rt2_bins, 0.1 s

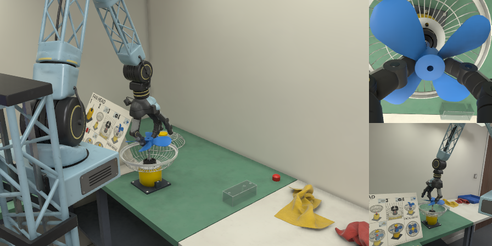R 542 82 208, 11 -2 -99, 98 -15 12, 33, tips 0 -31 176, 30 98 175, 0 26 178, -30 94 176. Base. Camera -569 -858 807, 77 53 -35, 56 -83 -2

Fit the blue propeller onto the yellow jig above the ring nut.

0 128 128 126 129 129 128 223 128 128 128 128 128 128 128 128 128 128 128 128 128 128 128
